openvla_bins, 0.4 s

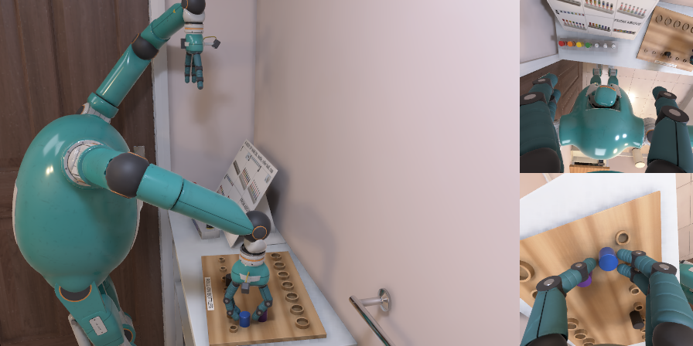R -33 341 1127, -10 94 33, -99 -12 6, 29, tips 0 -23 145, 12 23 147, -12 23 146. L -207 -294 1485, -2 95 32, 33 31 -89, 126, tips 0 75 145, 12 -74 147, -12 -74 147. Base. Camera 723, 3 -95 -32

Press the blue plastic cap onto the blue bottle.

128 130 129 128 128 128 56 128 126 128 128 130 128 128 129 129 128 128 128 128 128 128 255 128 128 128 128 128 128 128 128 128 128 128 128
